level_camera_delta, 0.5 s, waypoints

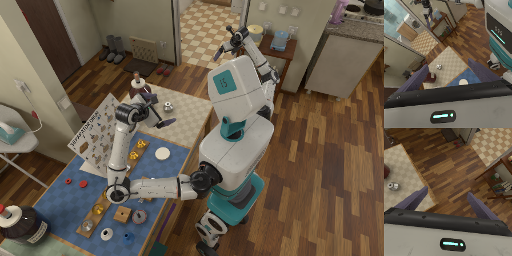R 206 924 1362, -26 85 45, 87 0 49, 128. L -128 762 734, 37 62 70, 61 41 -68, 128. Camera 1269, 0 77 63, 100 0 0

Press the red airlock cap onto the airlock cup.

R499500499500500500500 L399548460492469488437
